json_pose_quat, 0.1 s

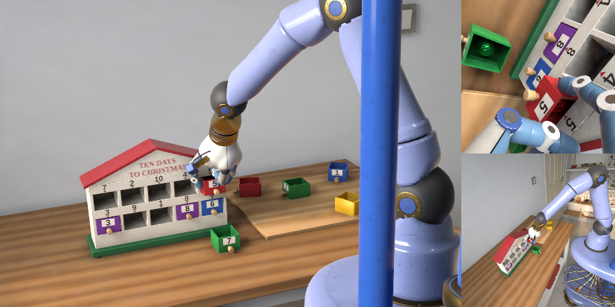R 506 223 133, 47 1 -88, 88 0 47, 49, tips 0 29 102, 30 15 148, -31 15 148. Base. Camera -856 625 683, 90 -29 -32, -32 -95 -5
{"arm": {"position": [0.506, 0.223, 0.133], "rotation": [0.167, 0.685, 0.687, 0.174], "gripper": 0.049, "thumb": [0.000, 0.029, 0.102], "index": [0.030, 0.015, 0.148], "middle": [-0.031, 0.015, 0.148]}, "base": [0.000, 0.000, 0.000]}

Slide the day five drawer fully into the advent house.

{"arm": {"rotation": [0.168, 0.685, 0.687, 0.176], "gripper": 0.034, "index": [0.021, 0.014, 0.146], "middle": [-0.021, 0.014, 0.146]}}
